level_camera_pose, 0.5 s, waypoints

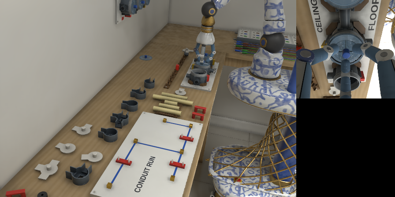R 305 575 1457, 1 100 -1, 66 -1 -76, 28, tips 0 -22 147, 19 11 147, -19 11 147. Base. Camera 655, 2 49 87, 100 -5 0
R576644614501600499566499424028t500500500i500500500m500500500 B500500500

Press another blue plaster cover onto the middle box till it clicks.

R576644614501600499566499425012t500509500i493495500m508495500 B500499500
